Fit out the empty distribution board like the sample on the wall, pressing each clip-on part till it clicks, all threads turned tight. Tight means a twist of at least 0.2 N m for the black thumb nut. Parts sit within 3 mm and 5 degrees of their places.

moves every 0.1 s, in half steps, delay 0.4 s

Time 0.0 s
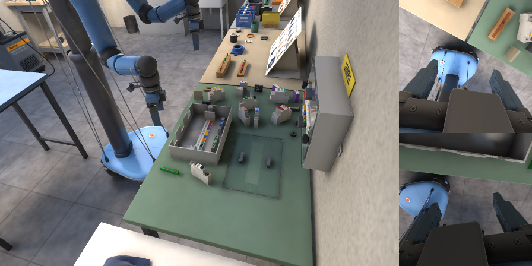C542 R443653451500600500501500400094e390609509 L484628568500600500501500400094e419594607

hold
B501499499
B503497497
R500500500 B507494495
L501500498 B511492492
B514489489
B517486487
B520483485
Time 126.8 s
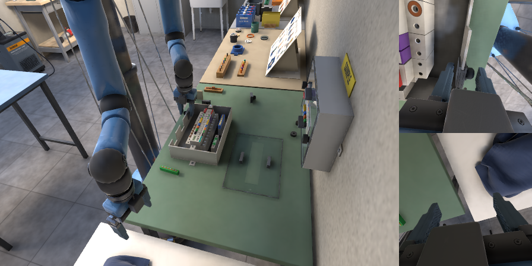C542 R441653336500600500455500411094e420609411 L469669478495600502405495529041e458610555

L499494498
hold
hold
B499499500
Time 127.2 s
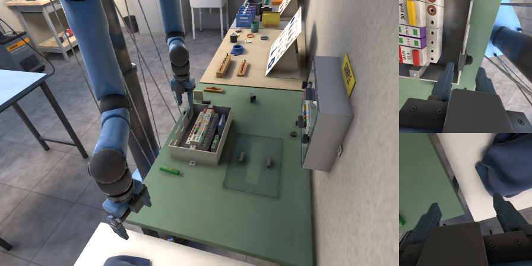C542 R441653336500600500455500411094e421609411 L470657477500600500404500529041e459610556

B491498500
B476496500
B461493499
B454491499
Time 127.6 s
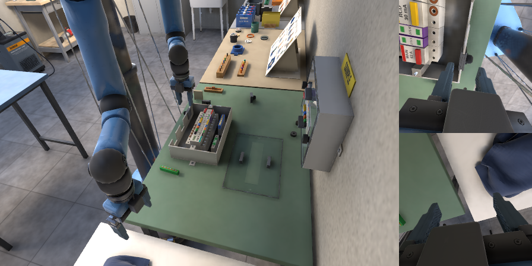C542 R441653336500600500455500411094e420609411 L470657477500600501404500529041e459610555

B456491499
B465494499
B481497500
hold
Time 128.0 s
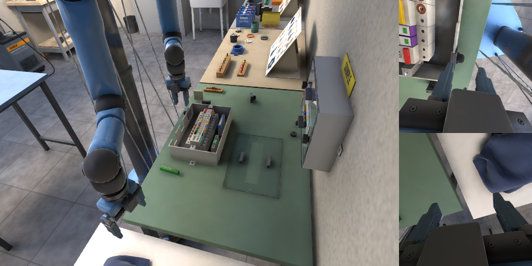C542 R431654338499600500455500411094e406609415 L460657480499600501404499530041e445610559

hold
hold
hold
L488496503
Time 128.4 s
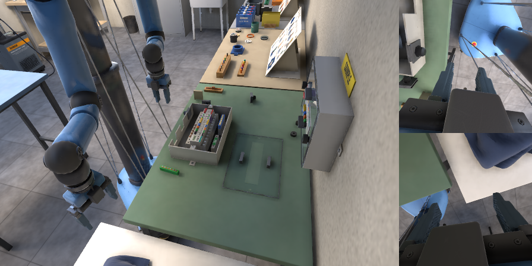C542 R414653343501600500455500411094e396609419 L443656485501600500405501530041e435610562

hold
hold
hold
hold
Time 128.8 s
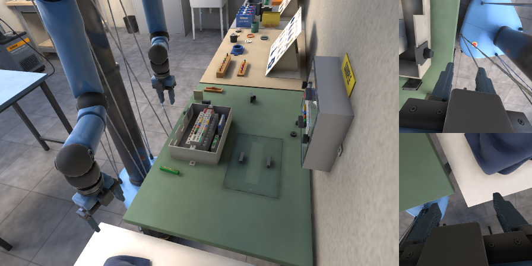C542 R419654342499600500455500411094e397609418 L448657484499600501404499530041e436610562

L509500502500500500523 B500500500
L520498520500500500500
L534496541
L550502557
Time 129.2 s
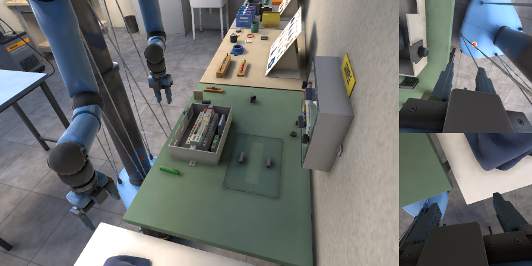C542 R417653343500600500455500411094e397609418 L445657484500600500405500530041e436610562

L564512568
L575520573
L581522578500500500500
L579522580
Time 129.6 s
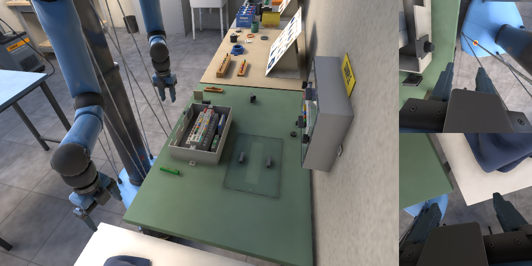C542 R417653342500600500455500411094e397609418 L452657490500600500405500530041e430608567

L577520579
L566518569
L553514552
L533508533
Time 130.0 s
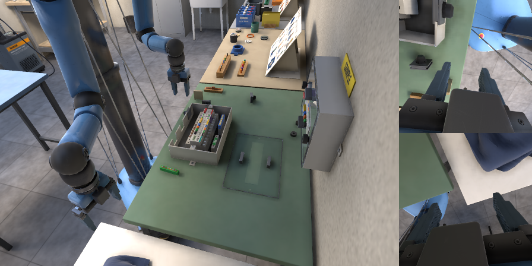C542 R417653343500600500455500411094e397609418 L468661506499600500405499530064e413606564

L516504514
hold
hold
L498502499
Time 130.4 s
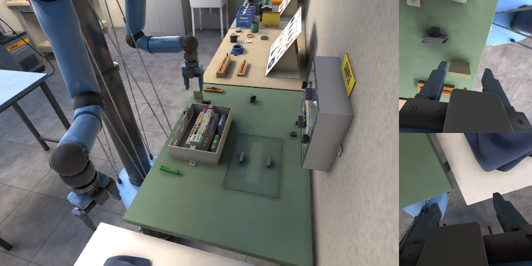C542 R417653342500600500455500411094e397609418 L481664519499600500405499530064e409607553

L498520499
L497540497
L499544498
L499536498499500498472
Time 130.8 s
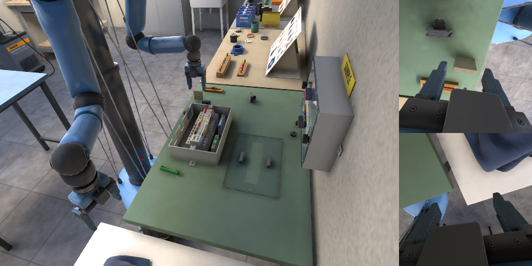C542 R417653342500600500455500411094e397609418 L482665520500600500405500530064e409607553

L500520500
hold
hold
hold
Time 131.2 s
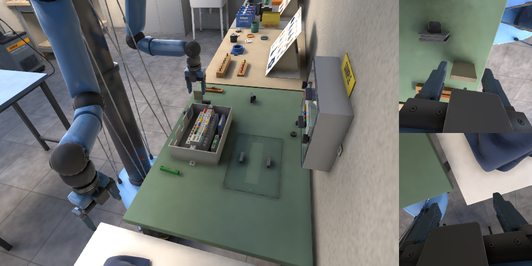C542 R417653342500600500455500411094e397609418 L481673520500600500405500530064e409607554

L500500500
L500496500
L500472500
L499444498
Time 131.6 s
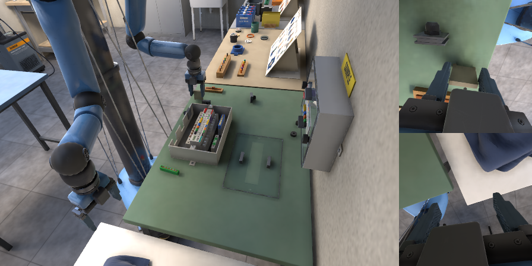C542 R417653342500600500455500411094e397609418 L481674520501600500405500530047e409607554

L500416485
L499400465
L499418432
L499446401
